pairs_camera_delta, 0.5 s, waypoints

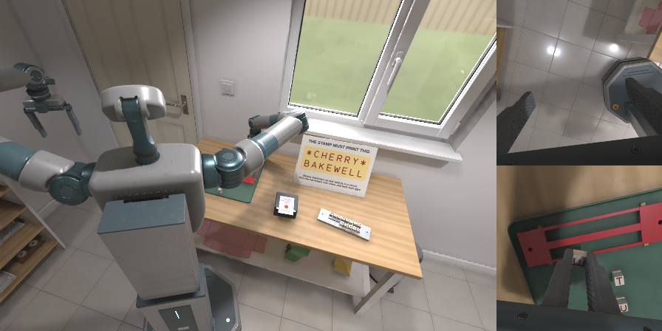R 34 -52 1572, -4 73 68, -60 53 -60, 18. L -809 -142 1081, -4 74 67, 98 -9 16, 128. Base. Camera 1112, 4 -74 -67

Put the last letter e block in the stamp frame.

R: position x=+94 y=+54 z=-62 rotation rx=-1.6 ry=+27.1 rz=+24.9 grip=-18 | L: position x=+0 y=-1 z=-1 rotation rx=+0.1 ry=+0.0 rz=+0.1 | base forward=+0 left=+0 turn_left=+0.0
